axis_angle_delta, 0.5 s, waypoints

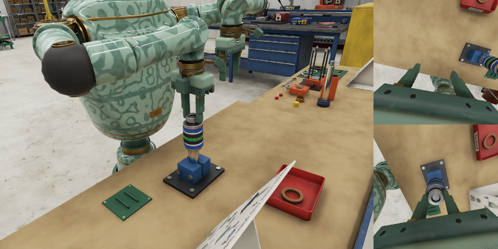R 385 -73 212, 0 0 -100, 100 -5 0, 37. L 354 165 266, 0 0 -100, 1 -100 0, 75. Base. Camera 787 -565 510, -58 67 -46, 77 64 -4

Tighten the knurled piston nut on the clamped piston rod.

right position: 0.1 -0.2 0.0; rotation: -0.02 -0.02 -1.00 29.1; gripper: 0.0
left position: 0.0 -0.1 0.0; rotation: -0.40 -0.12 -0.91 0.5
base: 0.0 0.0 0.0
